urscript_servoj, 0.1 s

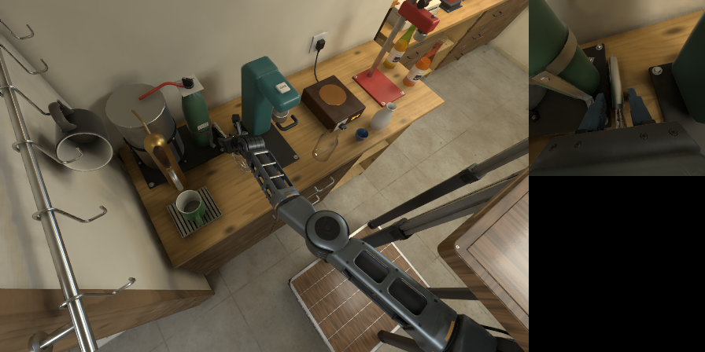R joints 72 76 87 25 114 34 -15, 402 -897 928, 6 -72 -69, -100 -1 -8, 40. Torso joints 375. Camera 626 -390 1749, -29 -32 -90, -83 55 8
servoj([1.2518, 1.3275, 1.5234, 0.4324, 1.9947, 0.5854, -0.2670])
rq_move(146)
set_torso([0.375])

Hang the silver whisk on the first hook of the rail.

servoj([1.2521, 1.3277, 1.5247, 0.4338, 1.9968, 0.5853, -0.2703])
rq_move(252)
